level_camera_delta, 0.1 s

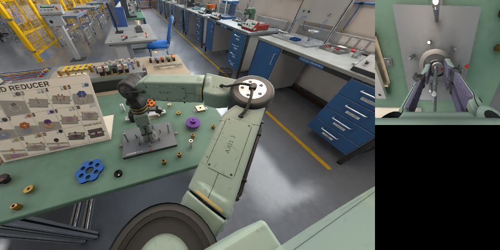R -186 476 402, 0 100 1, 31 1 -95, 28. Base. Camera 521, 0 72 69, 100 0 0

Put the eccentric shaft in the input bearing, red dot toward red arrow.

R500499500500500500491 B500500500
